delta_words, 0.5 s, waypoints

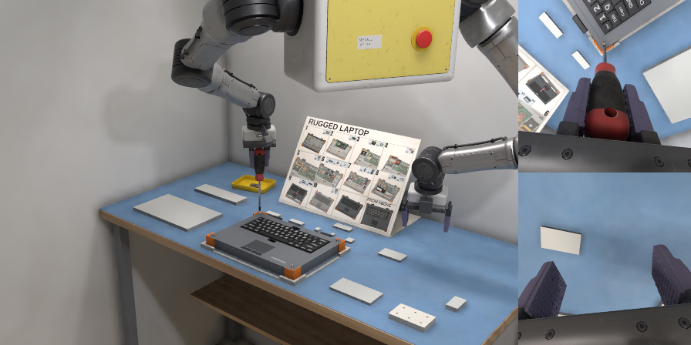R 430 709 1544, 6 98 17, 94 0 -34, 94. L -7 623 1798, 0 100 0, -100 0 -7, 31. Base. Camera 829, 0 34 94, 100 1 0

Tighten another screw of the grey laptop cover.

R right 0 tipaway 0 L right 2 up 6 away 1 ccw 65 close 9 B500500500
